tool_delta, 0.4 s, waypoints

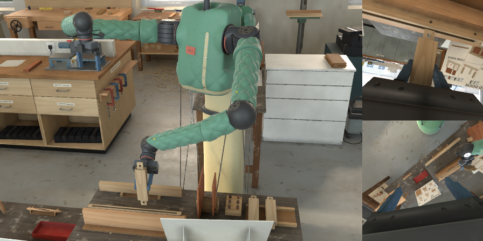R -450 556 1743, 0 100 0, 82 0 -57, 110. L -210 1017 1411, -14 57 -81, 98 0 -18, 48. Base. Camera 1231, -2 44 90, 100 4 0

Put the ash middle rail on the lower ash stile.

R500500499500500500500 L501499525500500500490 B500500500
